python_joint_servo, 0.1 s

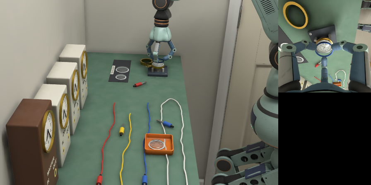R joints 0 13 101 7 55 -154, 457 25 53, 0 10 -100, -87 50 5, 43, tips 0 -31 132, 25 13 133, -26 14 133. Torso joints 152. Base. Camera 138 1488 678, 23 -86 -46, -96 -28 3
arm.servo_j([-0.002, 0.230, 1.760, 0.117, 0.955, -2.684])
arm.gripper.move(0.043)
arm.move_thumb(0.000, -0.031, 0.132)
arm.move_index(0.025, 0.013, 0.133)
arm.move_middle(-0.026, 0.014, 0.133)
torso.move(0.152)
base.move(0.000, 0.000, 0.000)

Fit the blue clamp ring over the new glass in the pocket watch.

arm.servo_j([-0.001, 0.234, 1.764, 0.117, 0.947, -2.686])
arm.gripper.move(0.028)
arm.move_thumb(0.000, -0.028, 0.131)
arm.move_index(0.022, 0.011, 0.131)
arm.move_middle(-0.023, 0.012, 0.131)
